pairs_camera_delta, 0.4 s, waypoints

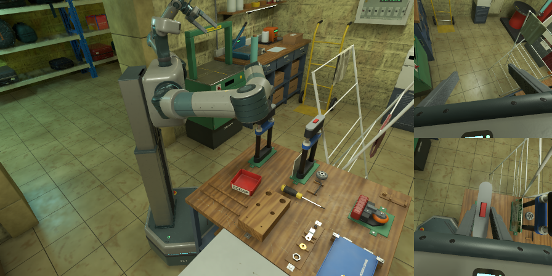R 298 -152 1210, 39 50 77, 73 33 -59, 35. L 21 -723 1579, 77 42 48, 46 14 -87, 128. Base. Camera 1709, -7 -83 -56

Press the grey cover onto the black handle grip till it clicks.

R: position x=+1 y=+9 z=+7 grip=-34 | L: position x=+1 y=+0 z=+0 | base forward=+0 left=+0 turn_left=+0.0
